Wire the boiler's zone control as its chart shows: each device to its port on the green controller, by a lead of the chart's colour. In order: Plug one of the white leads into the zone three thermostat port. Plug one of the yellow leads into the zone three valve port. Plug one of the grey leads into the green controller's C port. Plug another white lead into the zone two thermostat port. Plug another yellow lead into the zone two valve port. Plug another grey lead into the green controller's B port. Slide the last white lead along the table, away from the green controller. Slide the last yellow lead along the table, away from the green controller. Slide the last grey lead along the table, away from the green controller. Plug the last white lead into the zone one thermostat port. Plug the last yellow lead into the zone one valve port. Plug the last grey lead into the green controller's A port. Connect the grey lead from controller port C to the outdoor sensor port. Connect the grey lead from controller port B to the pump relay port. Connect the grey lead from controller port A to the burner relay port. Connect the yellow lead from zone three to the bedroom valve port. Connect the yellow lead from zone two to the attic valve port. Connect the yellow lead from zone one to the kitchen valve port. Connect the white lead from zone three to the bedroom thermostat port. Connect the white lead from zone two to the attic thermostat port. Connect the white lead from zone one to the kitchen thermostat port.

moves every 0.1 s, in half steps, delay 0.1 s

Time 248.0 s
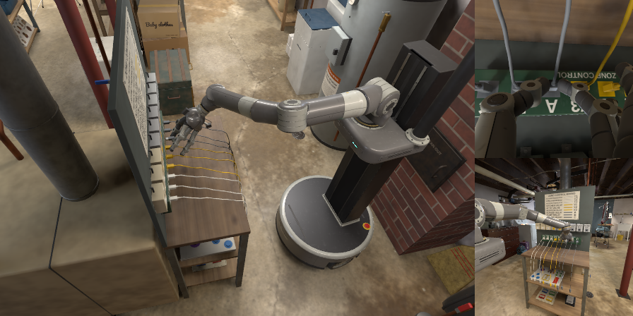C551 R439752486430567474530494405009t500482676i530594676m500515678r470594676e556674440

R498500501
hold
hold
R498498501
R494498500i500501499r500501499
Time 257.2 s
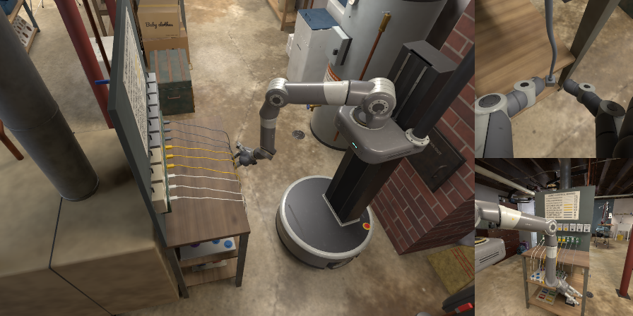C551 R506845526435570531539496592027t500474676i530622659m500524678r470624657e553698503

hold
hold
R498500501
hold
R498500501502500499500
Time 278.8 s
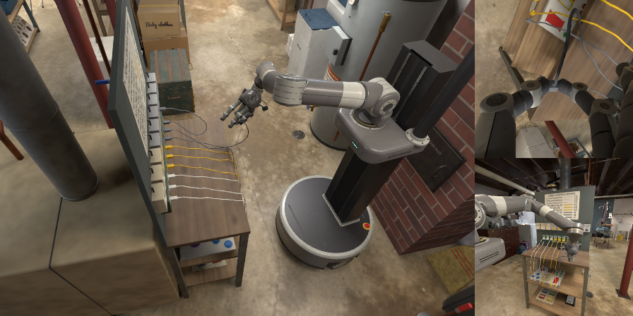C551 R512760526458586471438450440008t500483675i530595676m500514678r470595676e553658457

R418442512520474519500e501498498
R416440513520474519500e500500500
R416442513520474519500e498502507
R416444513520474519500e497502511
R417442515520476519500e496502516
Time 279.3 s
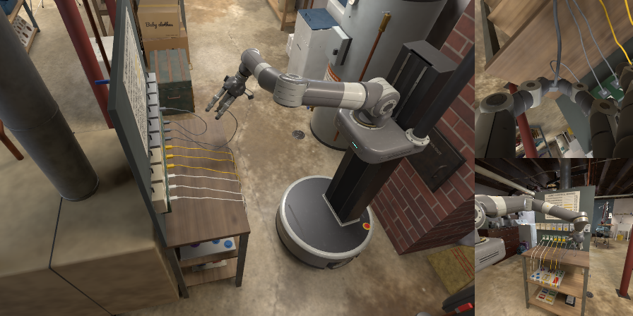C551 R489744529451584476465455417008t500483675i530595676m500514678r470595676e553658456

R418444512518476520500e495506518
R416450513520474519500
R417462515520474519500
R418472512518476520500
R418480510520476519500
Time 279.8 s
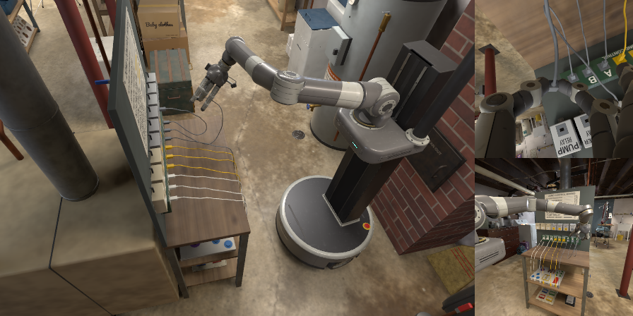C551 R465729533443579477495469405008t500483675i530595676m500514678r470595676e551660463

R416488511520476521500e488536541
R420494512518476520500e491538544
R430498511515478519500e494532545
R446498509513484515500e496526536
R466498505509490510500
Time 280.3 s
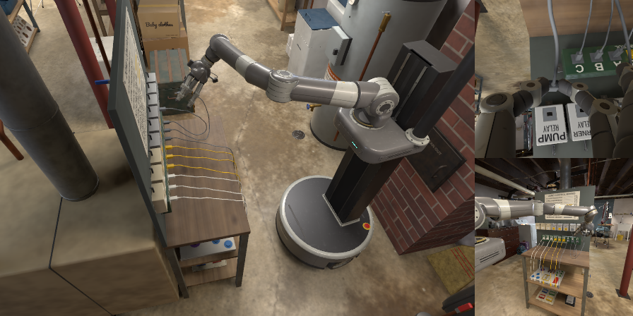C551 R443726536436573476522488403008t500483675i530595676m500514678r470595676e549668476

R480498503504496507500
hold
R500500500501500502500
hold
hold
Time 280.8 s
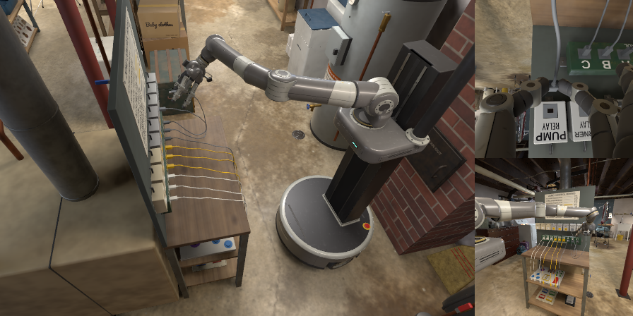C551 R438726537433571476527493404008t500483675i530595676m500514678r470595676e549671479

R494494502
R487486499
R481476497501498502500
R473468493499496502500
R469468494499498502500
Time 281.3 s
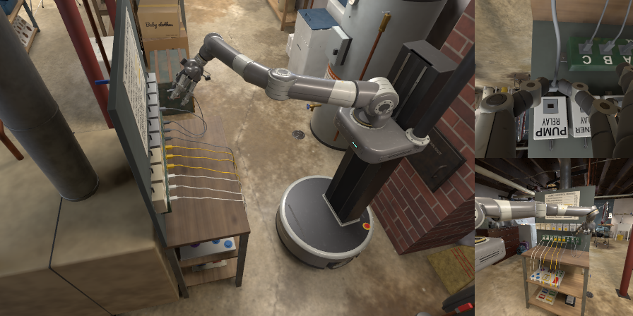C551 R435723537433570476528494404008t500483675i530595676m500514678r470595676e549670481

R470474496501498502500
R476484494501498502500
R484492496
R493498498
hold
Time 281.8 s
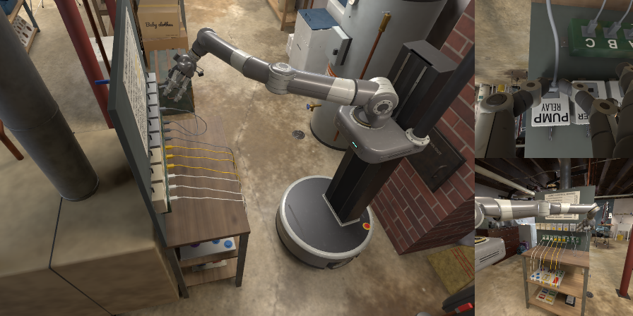C551 R428717535433569474530494405008t500483675i530595676m500514678r470595676e549669489

hold
hold
R496500499
R493500498
R489500499
